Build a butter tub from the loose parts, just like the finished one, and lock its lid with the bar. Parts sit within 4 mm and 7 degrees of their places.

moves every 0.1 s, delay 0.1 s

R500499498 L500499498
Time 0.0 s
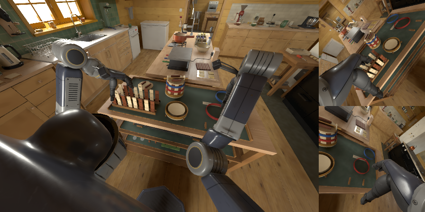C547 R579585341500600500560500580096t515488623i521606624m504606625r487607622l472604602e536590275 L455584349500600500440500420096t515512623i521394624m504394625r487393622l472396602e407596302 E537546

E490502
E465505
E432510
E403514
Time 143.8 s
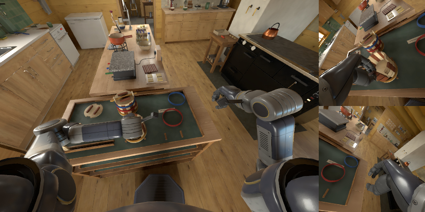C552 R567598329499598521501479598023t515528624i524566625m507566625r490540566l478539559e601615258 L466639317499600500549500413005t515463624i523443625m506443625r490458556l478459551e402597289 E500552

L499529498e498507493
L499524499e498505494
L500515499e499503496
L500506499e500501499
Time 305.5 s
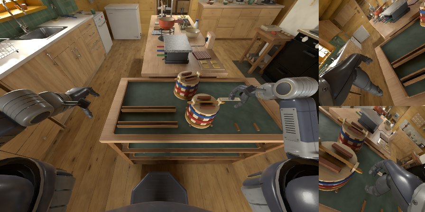C552 R600608340497600502501498600044t515518625i524577626m507577625r490540566l479539559e614603251 L423597325499598521505521402095t516508624i524398626m507398625r490460566l479461559e373561229 E500552

R518469498
R518470499e512477504
R515475499
R510481499
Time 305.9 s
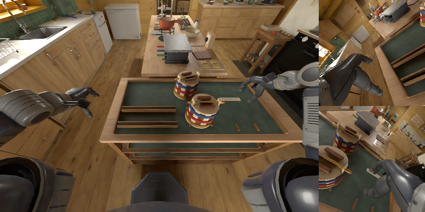C552 R608595340497600502501498600057t515510625i524583625m507583625r490540566l479539559e619594254 L423597325499598521505521402095t516508624i524398626m507398625r490460566l479461559e373561229 E500552

R505490499
hold
hold
hold
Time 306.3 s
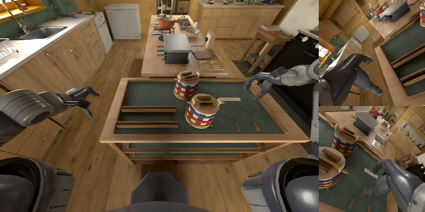C552 R610591340496600502501498600057t515510625i524583625m507583625r490540566l479539559e620591254 L423597325499598521505521402095t516508624i524398626m507398625r490460566l479461559e373561229 E500552

hold
hold
hold
hold
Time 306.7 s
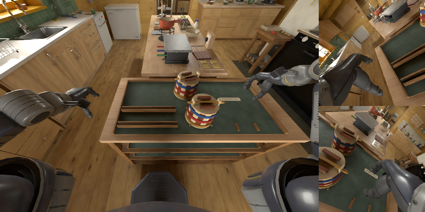C552 R610592340496600502501498600057t515510625i524583625m507583625r490540566l479539559e620591254 L423597325499598521505521402095t516508624i524398626m507398625r490460566l479461559e373561229 E500552

hold
hold
hold
hold
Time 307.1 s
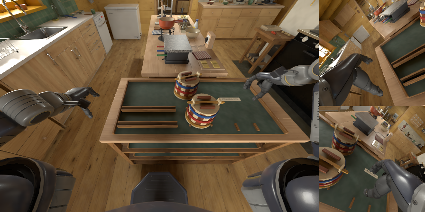C552 R610592340496600502501498600057t515510625i524583625m507583625r490540566l479539559e620591254 L423597325499598521505521402095t516508624i524398626m507398625r490460566l479461559e373561229 E500552

done
